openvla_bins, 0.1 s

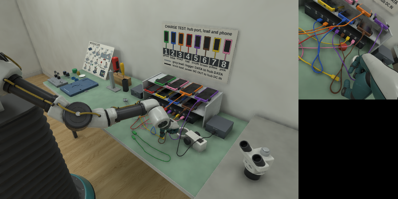R 88 182 934, -7 80 60, 68 -41 61, 8, tips 17 30 107, 18 64 108, 7 43 74, -10 40 66, -22 39 60. Base. Camera 1442, -4 -85 -52

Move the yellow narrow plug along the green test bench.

123 129 134 128 126 127 21 128 128 128 128 128 128 128 128 128 128 128 128 128 128 128 128 128 128
